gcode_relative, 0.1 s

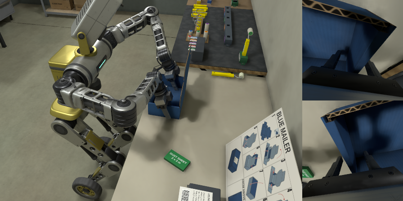R 451 -30 820, 37 0 -93, -1 100 0, 64. L 448 226 804, 36 12 -92, -2 99 12, 70. Base. Camera 580 -881 1658, -19 72 -66, 97 24 -1

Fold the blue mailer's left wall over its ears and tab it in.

T1 G91 G1 X-5.1 Y-2.0 Z22.0 A0.1 B2.6 C-0.3 S89.7
T2 G91 G1 X-4.8 Y-0.6 Z21.5 A-1.3 B2.2 C0.2 S75.0
